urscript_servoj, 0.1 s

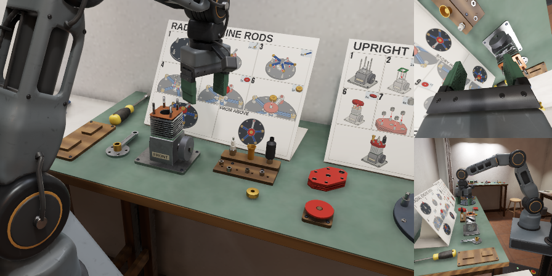R joints -17 20 92 0 69 -70, 506 133 172, 0 0 -100, -100 5 0, 74. Torso joints 462. Base. Camera -5 -469 488, 57 66 -48, 76 -65 2
servoj([-0.2887, 0.3429, 1.5975, 0.0034, 1.2040, -1.2300])
rq_move(55)
set_torso([0.462])
set_base([0.000, 0.000, 0.0000])

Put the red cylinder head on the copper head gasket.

servoj([-0.1845, 0.4576, 1.4776, 0.0023, 1.2047, -0.9630])
set_base([0.000, 0.000, -0.0002])
